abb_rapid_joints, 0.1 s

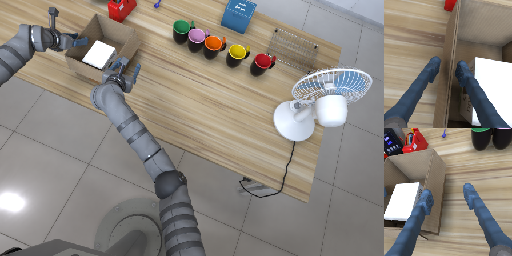R joints 52 -19 -53 59 146 79 39, 719 195 193, 83 12 -55, 6 -99 -13, 56. L joints 74 43 -87 47 -99 40 -16, 810 456 128, 67 -9 -74, -12 -99 1, 29. Camera 259 -95 1000, 34 -2 -94, 27 -96 12
T_ROB_R: MoveAbsJ [52.1,-18.6,-52.6,59.4,146.2,78.6,38.8], vmax, fine, tool0;
T_ROB_R: g_MoveTo 56.3;
T_ROB_L: MoveAbsJ [74.5,43.0,-86.9,46.9,-99.5,40.1,-15.7], vmax, fine, tool0;
T_ROB_L: g_MoveTo 29.5;

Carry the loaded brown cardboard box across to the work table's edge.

T_ROB_L: g_MoveTo 0.5;
